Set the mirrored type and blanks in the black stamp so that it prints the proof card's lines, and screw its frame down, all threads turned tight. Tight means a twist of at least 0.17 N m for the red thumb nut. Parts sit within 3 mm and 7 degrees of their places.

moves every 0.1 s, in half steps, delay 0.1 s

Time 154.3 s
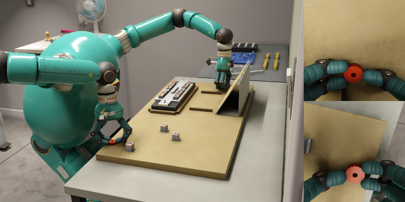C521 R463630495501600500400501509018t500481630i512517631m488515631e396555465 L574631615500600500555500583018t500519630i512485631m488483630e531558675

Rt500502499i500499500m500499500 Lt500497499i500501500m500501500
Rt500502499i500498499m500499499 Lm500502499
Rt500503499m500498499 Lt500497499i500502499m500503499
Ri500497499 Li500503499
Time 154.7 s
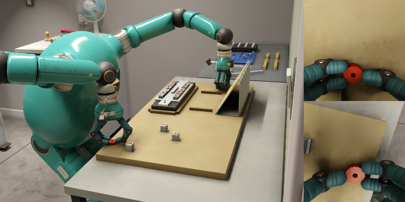C521 R463630494501600500400501509017t500482629i512516631m488516630e396555465 L574631615500600500555500583017t500518629i512484631m488483630e531558675

Rt500504499i500496499m500497499
Lt500496498i500504498m500504498
R500496500 L500498500
R501482502500498500500 L500484500
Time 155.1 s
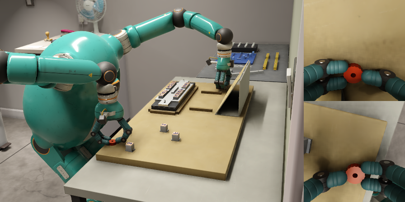C521 R463630495500600500400501509016t500482629i512516631m488516631e396555465 L574631615500600500555500583016t500517629i512484631m488483630e531558675

R506464506500492500500 L496464500500498500500
R521448529500480500500 L474446505500492500500
R540444555501466502500 L448438508500486500500
R558456579501458502500 L419448512500482500500e469466544
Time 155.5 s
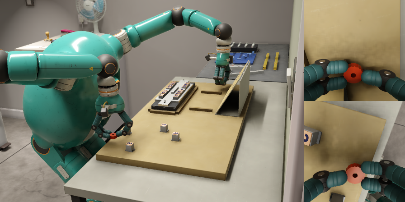C521 R465623497501600500400501502016t500482629i512516631m488516631e398555464 L571624615500600500553500585016t500517629i512484631m488483630e529555676

R567472592501456502500i500496498m500496499e651538476 L398468516501480502500e466472551
R570484598502456499500t500504498m500496498e663532495 L388488518501480502500e464484552
R571490599502456499500i500495497m500495498e663530516 L386498519498482501500m500505498e467490548
R571498602500454500500i500495498e663528535 L390500518498482501500t500495498i500504498
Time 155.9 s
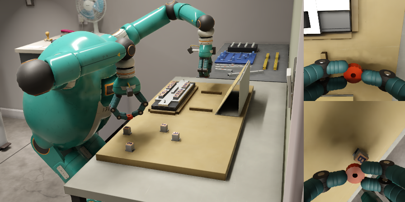C521 R480615518500600500406500466016t500482629i512516631m488515631e437565461 L548617619501600500540499592016t500517629i512484631m488483630e520549689

R572500601500454500500e651522550 L401500516499482503500i500505498m500506498
R572502601502454499500e637520564 L428506511501488502500
R571502599502454499500e620514572 L457508507501494502500
R568500594502456499500t500505498 L481506503
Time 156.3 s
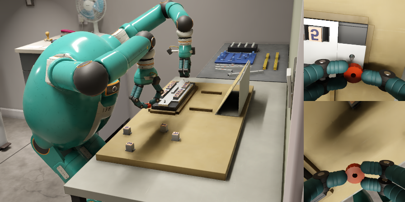C521 R495615540500600500423500437016t500482629i512516631m488515631e467569475 L530617621501600500530499595016t500517629i512484631m488484631e516549694

R563500586502462499500i500494497
R546506563502472499500
R528508539501482497500
R511506517
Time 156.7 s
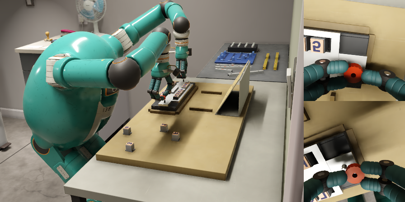C521 R505615555499600500439499420016t500482629i512516631m488515631e479570486 L528618622500600500529500596016t500517629i512484631m488484631e516548694

R503502505502498499500
hold
hold
R499502498500490500500 L502504499498488501500
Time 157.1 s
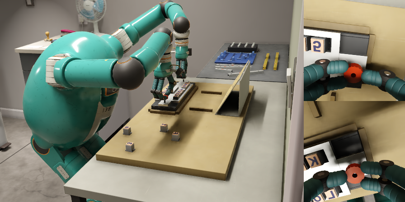C521 R507616558500600500443500418016t500482629i512516631m488515631e480571488 L528618622500600500529500596016t500517629i512484631m488484631e516548694

R499504498500482500500 L501508497498478501500
R501506497500482500500 L501508497500480500500
R499506498500488500500 L500506500500486500500
R500508500500494500500 L500508500
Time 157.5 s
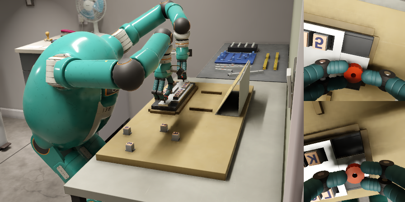C521 R507617557500600500451500413016t500482629i512516631m488515631e480572488 L529619621500600500518500598016t500517629i512484631m488484631e517549694

R500508500 L500508500
R500508500 L500508500
R500510500 L500508500
L500506500
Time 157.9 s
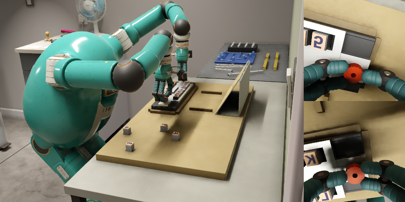C521 R507618557500600500453500412016t500482629i512516631m488515631e480573488 L529620621500600500515500599016t500517629i512485631m488484631e517549694

R500508500500500500500
hold
hold
R500502500
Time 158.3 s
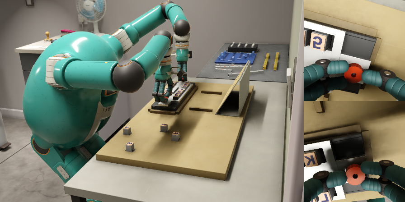C521 R507618557500600500453500412016t500482629i512516631m488515631e480573488 L529621621500600499516501599016t500518629i512485631m488484631e517549694

R500498500 Lt500495498i500504498m500506496
R498496501t500505499m500494497
R498496504
hold
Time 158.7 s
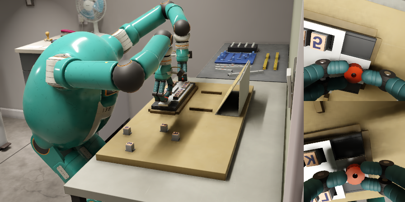C521 R507618557500600500453500412016t500482629i512516631m488515631e480573488 L529621621500600499516501599016t500518629i512485630m488484630e517549694

hold
hold
R500502500
hold
R500506500
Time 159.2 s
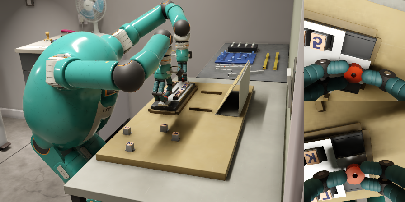C521 R507618558500600500453500412016t500482629i512516631m488515631e481573488 L529621621500600500515500599016t500518629i512485630m488484630e517549694

R502508499
R500510500
R500508500
R500506500
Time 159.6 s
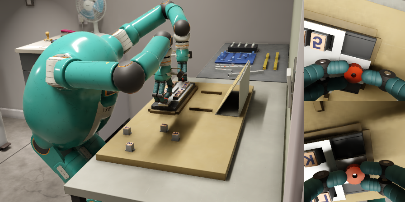C521 R507619558500600500453500412016t500482630i512515630m488515631e481574488 L529621621500600500515500599016t500518629i512485630m488484630e517549694

hold
hold
R500500500500546500500t500507497i500494498m500494497e497488499 L502502499502546499500t500493498i500505498m500507496
R500498500499592503500 L504500500502592499500t500493497
R500498500499612503500t500508496m500493496 L504500500502612499500
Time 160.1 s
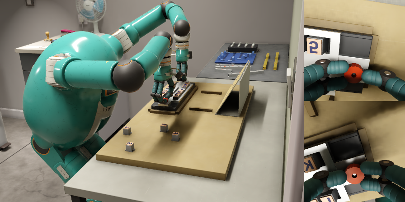C521 R507619558500600500427500431016t500482630i512515631m488515631e480572488 L529621621500600500546500589016t500518629i512485630m488484630e517550694

R502498499499614503500e497484499 L504500500502614499500
R500498500498614501500 L504500500502614499500e501502502
R500498500498612501500 L504500500500614500500
R500498500499612503500 L504500500499616498500
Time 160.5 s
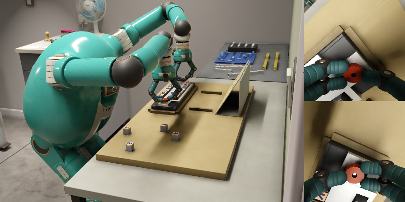C521 R507619558500600499400500497016t500482630i512515631m488515631e480570488 L529621621500600500593500536016t500517629i512485631m488484630e518551694

R500500500501614502500 L502500499499614498500e500502500
R500500500499614503500 L502500499502614499500
R500500500499612503500e496478500 L502502499502614499500
R500500500498614501500 L502502499502614499500
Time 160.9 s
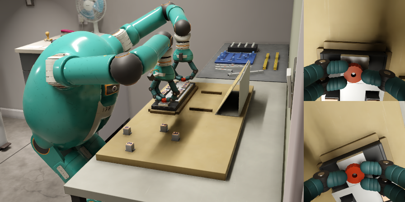C521 R507619558500600500430500572016t500482630i512515631m488515631e479567488 L529621621500600500589500455016t500517629i512484631m488483630e518551694

R500498500498614501500 L502500499499614498500
R500498500499614503500t500506498m500494497 L502500499500614500500e500500500
R498500501499612503500t500507497i500493496m500493496 L502502499502614499500
R498500501499614503500 L502502499502614499500
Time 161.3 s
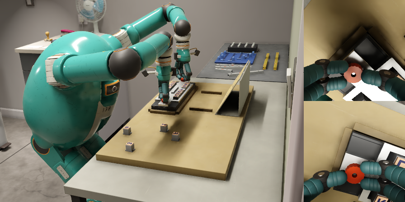C521 R507619558500600500517500599016t500482630i512515631m488515631e478563488 L529621621500600500516500401016t500517629i512484631m488483630e519553694

R498500501499614503500e493480500 L502500499500614500500
R498500501498614501500 L500500500500614500500
R498500501498612501500 L500502500499612498500
R498500501499612503500 L500502500500614500500
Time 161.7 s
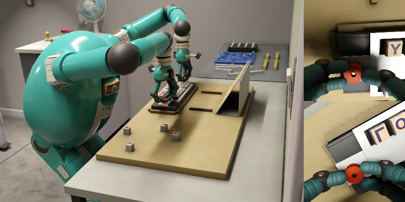C521 R507619558500600500578500562016t500482630i512515631m488515631e478560488 L529621621500600500446500416016t500517629i512485631m488483630e519553694

R499500503499614503500e495480503 L501500502502614499500e500502500
R499500503499614503500 L501500502502612499500
R499500503499614503500 L501502502502612499500
R501500502499612503500e496478505 L501502502500614500500e498502501
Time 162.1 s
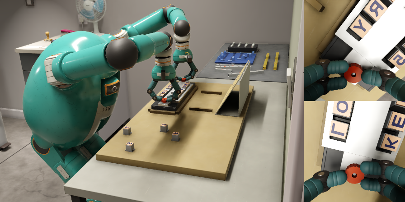C521 R507619558500600500596500474016t500482630i512515631m488515631e477556489 L529621621500600500400500494016t500517629i512485631m488484630e520555694

R501500502499612503500 L501500502500614500500
R501500502498614501500 L501500502502614499500
R501500502498614501500 L501502502502614499500
R501500502499614503500e495476508 L501502502500614500500e499504503
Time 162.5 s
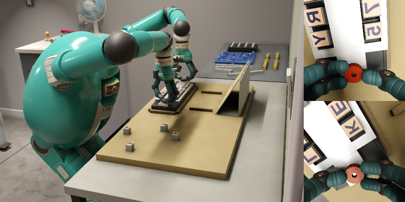C521 R507619558500600500554500416016t500482630i512515631m488515631e476552490 L529621621500600500422500562016t500517629i512485631m488484630e519556695

R501500502499604503500 L503500501500604500500
R501500502500566500500 L503500501500566500500
R501500502500526500500 L503500501500526500500
hold
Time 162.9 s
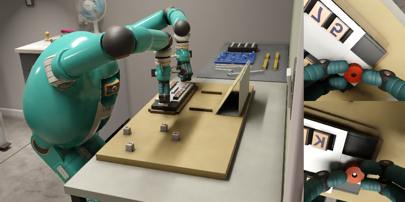C521 R507619558500600500496500400016t500482630i512515631m488515631e475548491 L529621621500600500472500596016t500517629i512485631m488484630e520557695

hold
R501500502500498500500t500505497i500495497m500495497 Lt500495498i500504498m500506497
R500500500500488500500t500502499i500498499m500498499 L503500501500488500500t500498499i500501499m500502499
R500498500500452500500t500499500i500501500m500501500 L503498501500452500500t500501500i500499500m500499500
R502496499502414499500t500498500i500502500m500502500 L502498499500412500500t500502500i500498500m500498500e499492498
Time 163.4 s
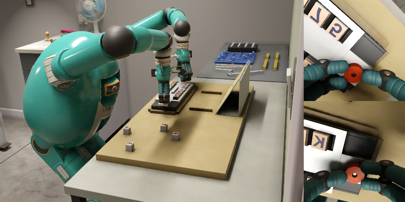C521 R507619558500600500499500400016t500482630i512516631m488515631e475549491 L529621621500600500470500595016t500517629i512485631m488484630e520557695

R502496499501394497500t500497500i500503500m500504500 L502496499500390500500t500503500i500498500m500497500
R500496500501390497500e503512498 L499496498498386501500i500498500m500498500
R498498501501388497500t500499500 L499498498498388501500
R500500500502388499500 L500500500500388500500i500498500e499492498
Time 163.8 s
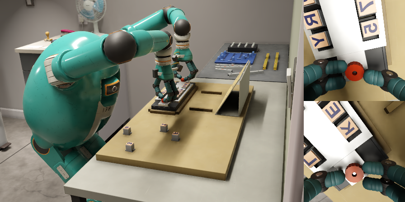C521 R507619558500600500564500423022t500479630i512518631m488518631e476552490 L529620621500600500414500552021t500520629i512483631m488481630e519556695

R499500498502390499500 L502500499500388500500
R499500498501390497500 L501498497498388501500
R500500500501388497500e503516498 L500500500498386501500e497492499
R500500500501388497500 L500500500500386500500
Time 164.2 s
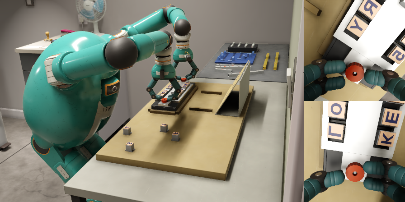C521 R507618558500600500600500495023t500479630i512519631m488519631e477556488 L529620621500600500404500472023t500521629i512481631m488481630e519555694

R500500500501388497500 L500500500500388500500
R500502500501388497500e504516500 L502500499498388501500
R502500499499388498500 L503500501498388501500
R500500500500390500500 L501500502500388500500e497490499
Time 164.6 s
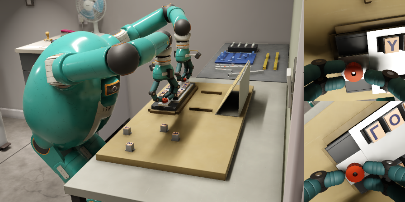C521 R507618558501600500571499570023t500479630i512519631m488519631e478560488 L529620621500600500456500410023t500521629i512481631m488481630e519554694

R500500500502390499500 L501500502500388500500
R500500500501388497500 L500500500500386500500
R500502500501388497500e504512502 L500500500498386501500
R501500502501388497500 L500500500498388501500
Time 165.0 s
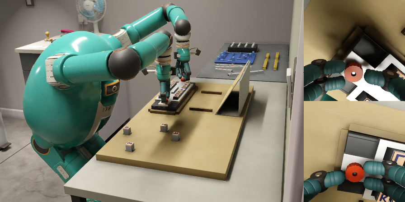C521 R507618557500600500498500600023t500479630i512519631m488519631e478564488 L529620621500600500537500407023t500521629i512481631m488481630e519553694

R500500500502388499500 L501500502500388500500
R499502498502388499500 L499502503500386500500
R502500499501388497500 L500498500500388500500e494490499
R501500502501388497500e504508502 L498500501498388501500
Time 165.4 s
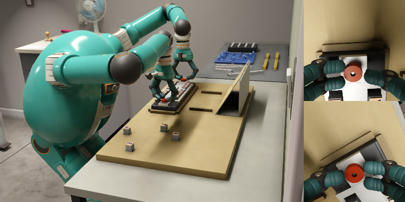C521 R507618557500600500425500567023t500479630i512519631m488519631e479567488 L529620621500600500593500464023t500521629i512481631m488481630e518552694

R501500502501388497500 L498500501498388501500
R501496502501388497500 L500498500498386501500
R500504500501388497500 L500504500500386500500
R500502500501388497500e503512501 L500502500500386500500
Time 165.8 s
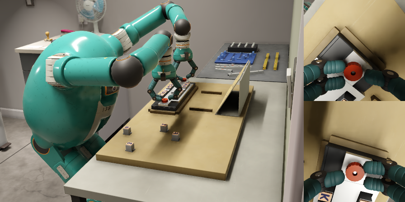C521 R507618558500600500400500490023t500479630i512519631m488519631e480570488 L529620621500600500589500545023t500521629i512481631m488481630e517550694

R500504500502388499500 L497504499498388501500e497494499
R498504501502396499500 L498504501498394501500
R500502500501434497500 L500502500500434500500
L500502500500474500500
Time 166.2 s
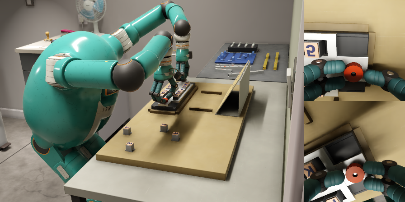C521 R507619558500600500443500418023t500479630i512519631m488519631e480573488 L529621621500600500523500597023t500521629i512481631m488481630e517549694

R500500500500496500500
hold
hold
R500502500500502500500t500506500i500495500m500496500 L501500497500502500500t500495500i500505500m500504500
